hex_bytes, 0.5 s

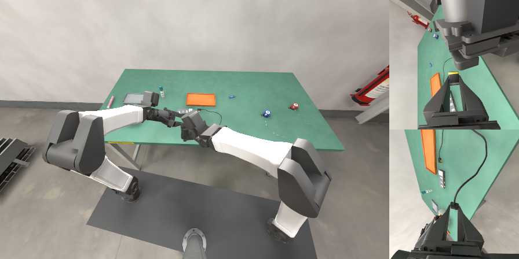R 8 541 386, -32 68 66, 2 70 -72, 18. L -45 514 409, 75 59 29, -24 66 -72, 21. Camera 1495, 0 82 57, 100 0 0

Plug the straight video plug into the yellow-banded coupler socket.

6848DA401B63942765E4DA90955606B1B8B3A49D9D
